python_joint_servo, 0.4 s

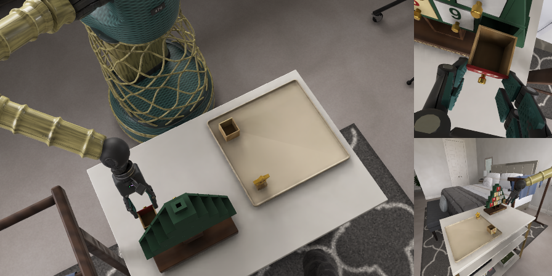R joints 144 62 23 116 -101 -51 63, 722 -450 127, 43 -8 -90, -19 -98 0, 53. Torso joints 536. Base. Camera 1207 -471 1491, -36 21 -91, 62 78 -6
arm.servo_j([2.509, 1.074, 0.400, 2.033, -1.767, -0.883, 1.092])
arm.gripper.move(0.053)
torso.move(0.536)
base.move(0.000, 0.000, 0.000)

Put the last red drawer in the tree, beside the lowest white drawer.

arm.servo_j([2.496, 1.064, 0.405, 2.016, -1.758, -0.868, 1.077])
arm.gripper.move(0.048)
base.move(0.000, 0.000, 0.001)
